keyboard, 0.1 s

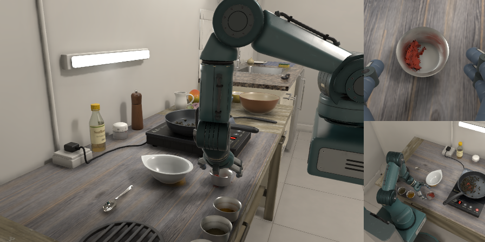R 116 366 724, 20 70 68, 96 0 -28, 85, tips 0 -50 122, 10 49 123, -10 49 123. Camera 426, 0 30 95, 100 -1 0

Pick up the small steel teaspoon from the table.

> a2 r14 s6 k1
